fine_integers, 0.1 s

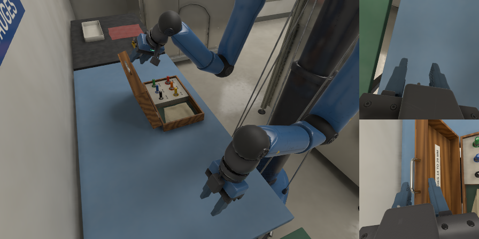R 508 -352 301, 39 -59 -71, -90 -7 -43, 34. L 527 215 141, 35 0 -94, 0 -100 0, 42. Base. Camera 716 393 691, -34 -64 -69, -88 48 -1
50767,-35164,30115,18906,-20585,11371,3374,52699,21547,14089,-30900,-10,-5542,4214,0,0,0

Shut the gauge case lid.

52364,-35517,30150,16974,-21042,11348,3374,52708,21550,14080,-30906,-9,-5539,4214,-4,-14,0
